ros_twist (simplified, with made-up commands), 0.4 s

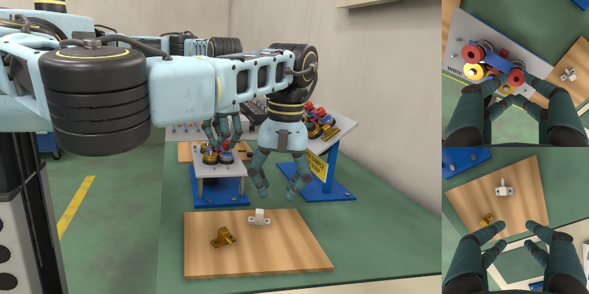R 496 -290 136, 1 1 -100, 94 -35 0, 31, tips 19 -23 131, 19 24 131, -19 23 131, -19 -23 131. L 429 -49 142, 0 0 -100, 49 -87 0, 20, tips 19 19 130, 19 -17 130, -19 -6 126, -19 6 127. Base. Camera 308 -759 392, 16 93 -34, 99 -16 3

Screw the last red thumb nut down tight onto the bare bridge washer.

right_twist: {linear: {x: 0.000, y: 0.000, z: 0.000}, angular: {x: 0.00, y: 0.00, z: 0.00}}
right_gripper: {position: 0.030}
right_thumb: {thumb_x: 0.000, thumb_y: 0.000, thumb_z: 0.000}
right_index: {index_x: 0.000, index_y: 0.000, index_z: 0.000}
right_middle: {middle_x: 0.000, middle_y: 0.000, middle_z: 0.000}
right_ring: {ring_x: 0.000, ring_y: 0.000, ring_z: 0.000}
left_twist: {linear: {x: 0.001, y: 0.000, z: -0.001}, angular: {x: 0.00, y: 0.00, z: 0.03}}
left_gripper: {position: 0.029}
left_thumb: {thumb_x: 0.000, thumb_y: 0.019, thumb_z: 0.002}
left_index: {index_x: 0.000, index_y: -0.022, index_z: 0.003}
left_middle: {middle_x: 0.000, middle_y: -0.026, middle_z: 0.005}
left_ring: {ring_x: 0.000, ring_y: 0.026, ring_z: 0.005}
cmd_vel: {linear: {x: 0.000, y: 0.000}, angular: {z: 0.000}}
